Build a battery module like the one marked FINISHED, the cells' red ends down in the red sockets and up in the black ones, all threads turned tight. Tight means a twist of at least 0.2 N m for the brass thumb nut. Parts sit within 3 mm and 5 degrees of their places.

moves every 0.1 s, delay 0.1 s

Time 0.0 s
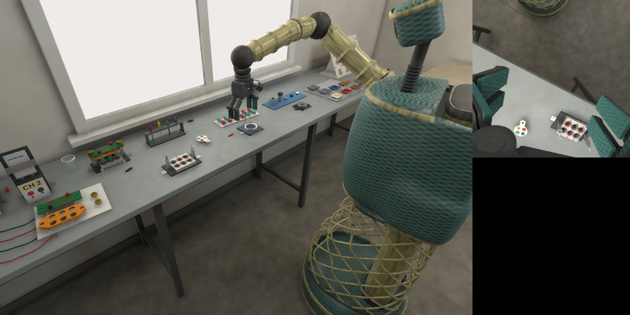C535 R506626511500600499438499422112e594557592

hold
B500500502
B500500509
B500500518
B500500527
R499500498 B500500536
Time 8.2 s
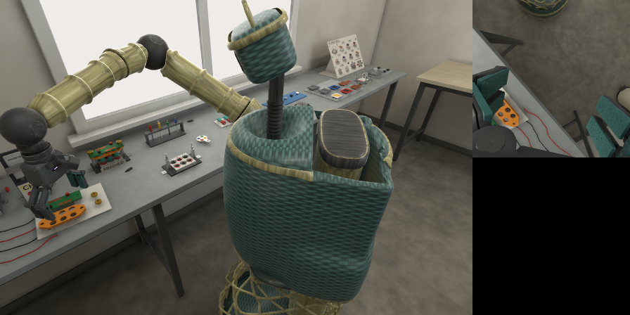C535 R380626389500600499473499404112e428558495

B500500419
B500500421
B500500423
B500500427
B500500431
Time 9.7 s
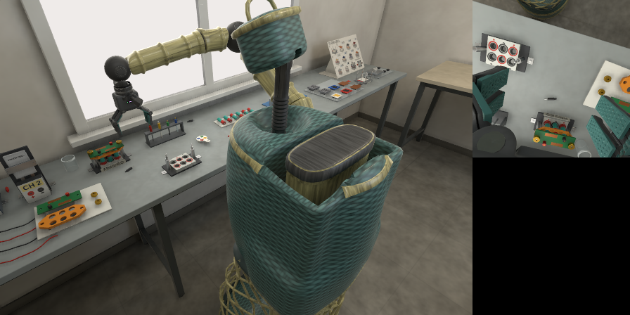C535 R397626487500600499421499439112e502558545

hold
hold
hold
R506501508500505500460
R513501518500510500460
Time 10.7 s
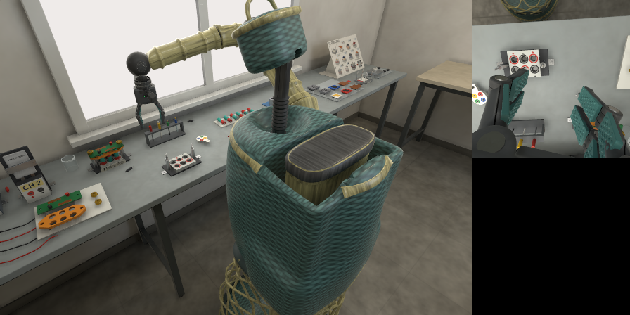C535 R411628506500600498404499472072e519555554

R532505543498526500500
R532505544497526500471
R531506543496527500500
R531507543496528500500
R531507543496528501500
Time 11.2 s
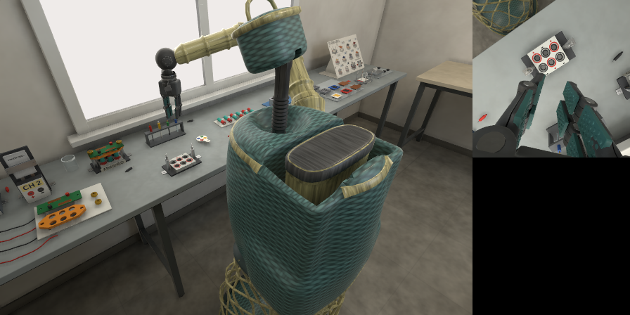C535 R429631529497600492403499522030e544555563

R531508543495528502500e548505512
R531508543494528503500e549506510
R531509543494528504500e551509510
R530508543495528505500e551511508
R531509543495529505500
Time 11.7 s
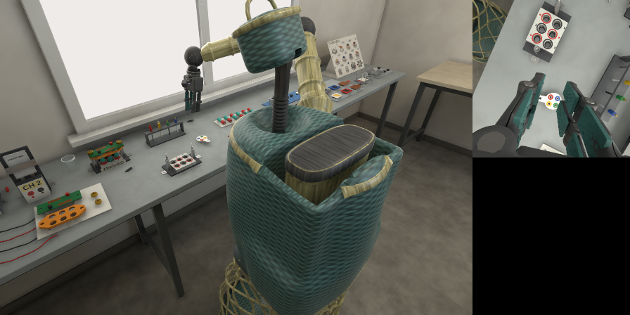C535 R447636553485598486428499569030e571559569

R530509542495528506500
R530510543496528508500
R530510543497528509500
R530509543498528509500
R530509543498527510500
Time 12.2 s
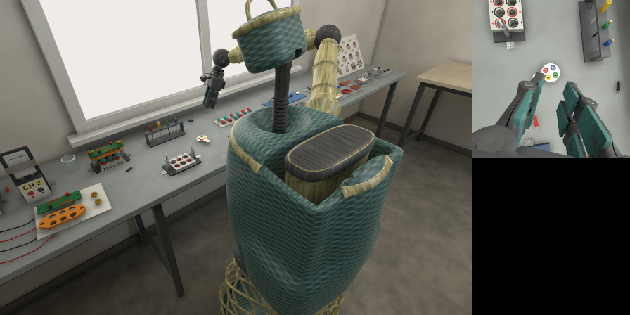C535 R465641576464593492475499597030e601567570

R529509543499526511500
R529510542500525511500
R529509542502525510500
R528508540503524510500
R527508540504523510500
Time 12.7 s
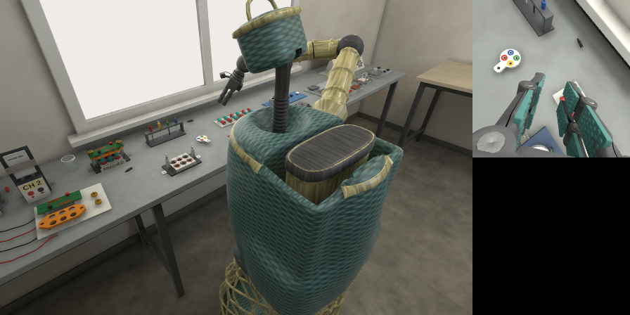C535 R482647600447584514523499597030e626577566

R528508540504522510500
R528508541505522509500
R528508541507521509500
R527507540508520509500
R527508540508520508500
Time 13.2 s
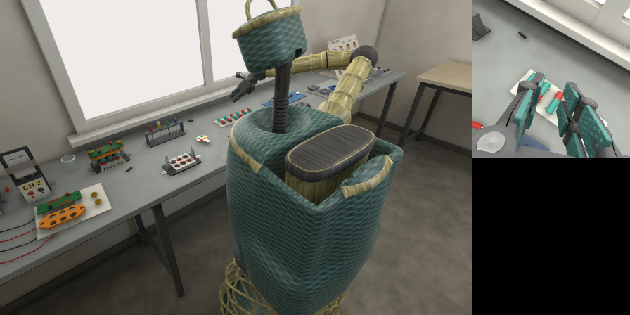C535 R498652621444570543560499580030e642588561

R527512540508520508500
R525518536507518507500
R517524524505513505500
R509528513504507502500
R503525505
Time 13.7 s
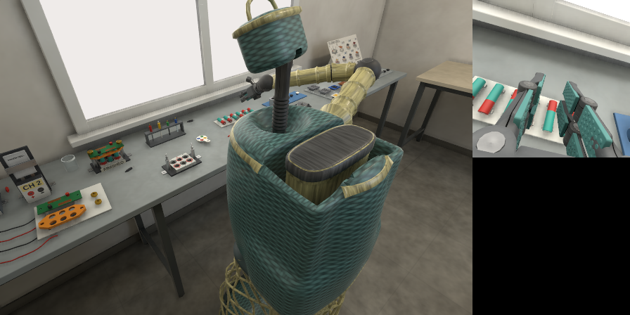C535 R510662638452558565581501559030e649601560

R501518501
R499509499
R499503499
hold
hold
hold
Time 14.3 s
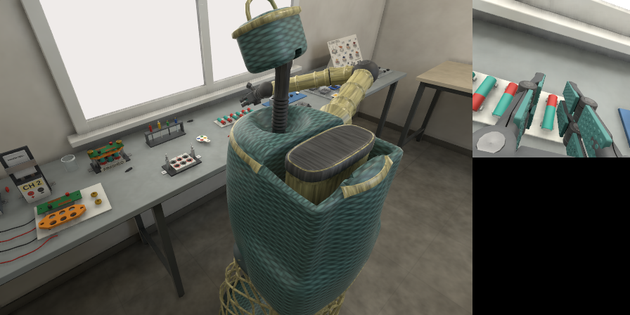C535 R511669639453557567581500558030e648604562

R501508502499501500500
R503516505
R503519506499501499500
R503518505
R503516504
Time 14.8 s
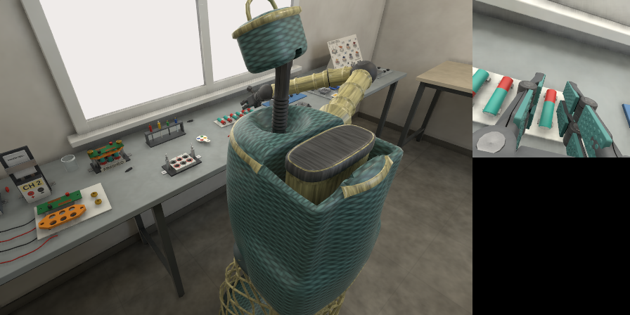C535 R512675641454559567582500557030e647605563

R503515503499501500500
R501513502
R500511501
R500508500
R500506499
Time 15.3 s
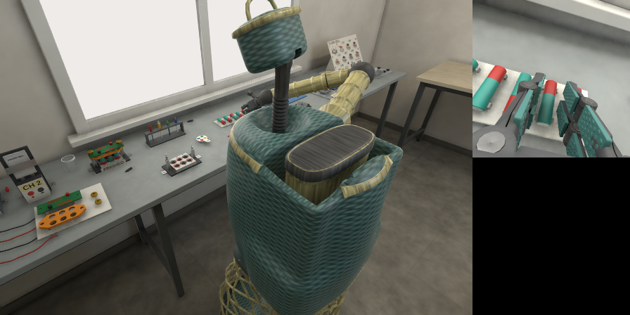C535 R513683643454559566583501556030e645607565

hold
R499500499
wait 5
R500499499
hold
hold
hold
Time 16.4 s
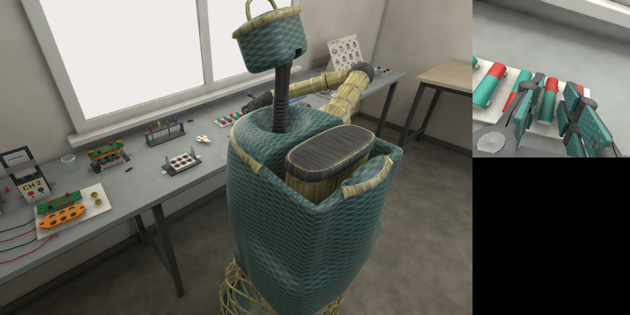C535 R513684643454559566583501556030e645607565

R500499500500500499471
hold
R499499499
R499500499
R499494499
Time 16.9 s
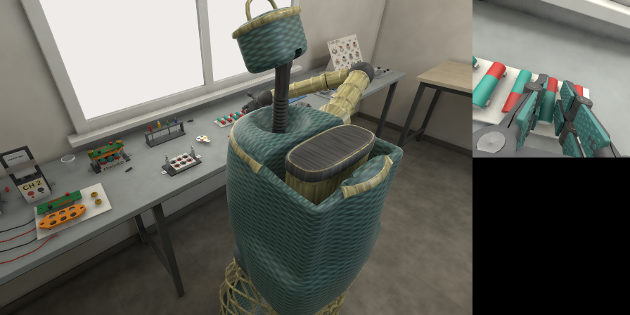C535 R513684643455560566583500556020e645607565

R499484499
R498471497499499500500
R496459492497498498500
R491454485495497495500
R485454477492495493500e491466496
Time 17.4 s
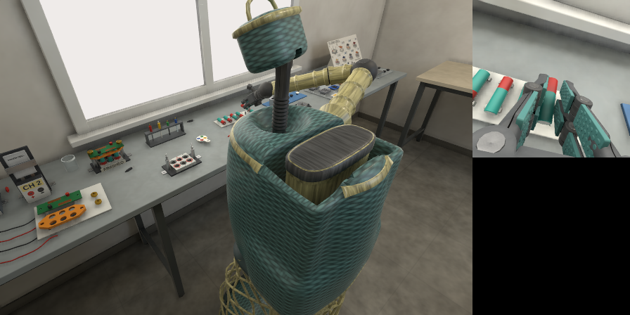C535 R512670641455562564582500558020e646603563

R480458470490494491500e483461498
R478463465488493489500e476456499
R475470460488493487500e470455500
R472478456489493487500e464457501
R470486454489493487500
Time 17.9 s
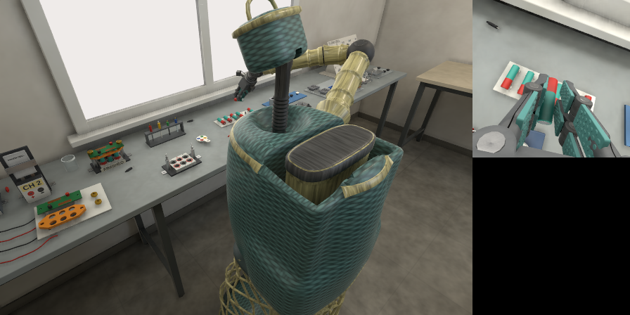C535 R500651623462581544574498567020e637582562

R470493453490493486500
R469498452491493486500
R469500452491493486500
R469500452490493486500
R469500453491493487500
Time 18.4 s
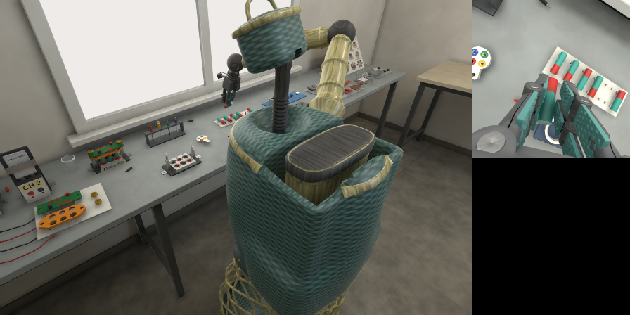C535 R482648595482596523563494577020e607559564

R469501452491493487500
R469500452491493487500
R469500452491494486500
R470501452491494486500
R470501452491493487500
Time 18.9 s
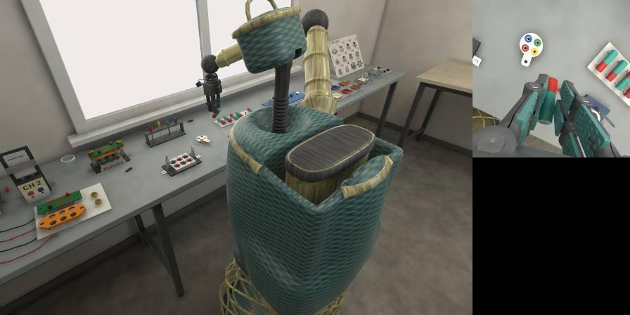C535 R465648570504600505551493586020e576550563

R470500452491493487500
R470500452491493486500
R469501453491494486500
R470501453492494487500
R470502453492494487500
